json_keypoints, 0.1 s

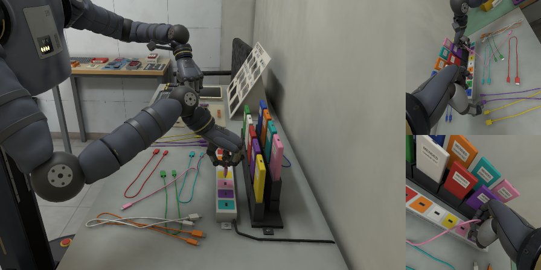R 578 -75 827, 4 0 -100, 100 2 4, 0, tips 17 37 107, 19 53 109, 6 45 62, -10 43 55, -22 42 50. L 445 214 914, 0 0 -100, -42 91 0, 44, tips 15 -6 120, 15 -87 121, 7 -44 74, -10 -41 66, -22 -39 60. Base. Camera 536 -781 1265, -3 90 -44, 100 4 1
{"right": {"points": [573.2, -75.5, 946.8, 567.6, -75.2, 826.6, 587.6, -74.9, 827.3], "thumb": [17.1, 37.4, 106.7], "index": [19.0, 52.6, 108.9], "middle": [6.3, 45.0, 62.0], "ring": [-9.8, 43.2, 55.3], "little": [-22.0, 42.4, 50.3]}, "left": {"points": [444.7, 214.3, 1033.6, 430.9, 243.5, 913.7, 458.2, 185.2, 913.6], "thumb": [15.2, -6.2, 119.8], "index": [15.2, -87.4, 120.8], "middle": [6.6, -43.9, 74.2], "ring": [-10.0, -40.5, 65.9], "little": [-21.5, -38.7, 59.9]}, "base": [0.0, 0.0, 0.000]}

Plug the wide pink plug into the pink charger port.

{"right": {"points": [573.0, -75.4, 939.2, 567.7, -75.1, 818.9, 587.7, -74.8, 819.7], "thumb": [19.1, 51.0, 99.1], "index": [22.1, 39.7, 100.8], "middle": [6.3, 45.1, 62.5], "ring": [-9.9, 43.3, 54.9], "little": [-21.2, 41.6, 51.1]}, "left": {"points": [444.5, 214.6, 1033.7, 430.5, 243.8, 913.7, 457.8, 185.5, 913.6], "thumb": [14.8, -6.2, 120.0], "index": [15.3, -87.6, 120.8], "middle": [6.6, -43.9, 74.3], "ring": [-10.1, -40.5, 65.5], "little": [-21.3, -38.7, 59.9]}, "base": [0.1, 0.0, 0.000]}
